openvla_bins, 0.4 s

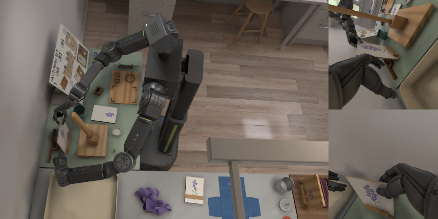R -558 71 1590, -5 96 27, -100 -3 -9, 7, tips 13 28 104, 20 48 105, 5 47 105, -8 34 56, -18 33 50. L -551 292 1546, -56 36 74, -1 90 -44, 72, tips 13 3 105, 19 -81 105, 5 -82 105, -8 -34 55, -18 -32 50. Base. Camera 1712, 14 -44 -89

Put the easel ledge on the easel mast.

128 128 128 128 128 128 0 128 132 127 128 126 128 128 126 128 128 129 127 128 128 128 128 128 128 128 128 128 227 128 128 128 128 128 128 128 128 128 128 128 128 128 128 128 128 128 128
